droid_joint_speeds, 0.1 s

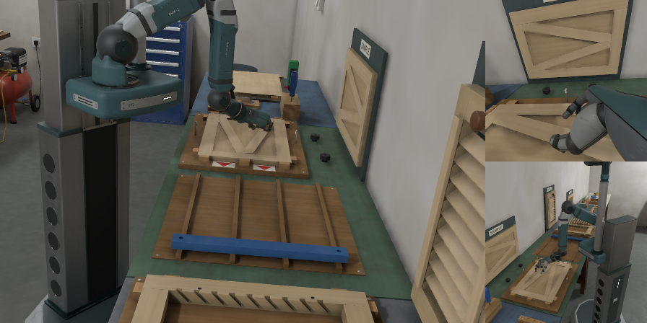R joints -69 52 127 -57 60, 211 507 51, -31 66 -68, 90 43 1, 23, tips 16 21 124, 15 72 126, 7 45 63. Torso joints 692. Base. Camera 1281 -952 643, -57 73 -37, 77 64 8

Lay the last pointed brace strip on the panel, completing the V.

[0.00, -0.30, 0.12, 0.19, 0.00, 0.75, 0.000, 0.000, 0.000, 0.000, 0.015, 0.001, 0.000, -0.011, 0.040, 0.000, 0.000, 0.000, 0.00]
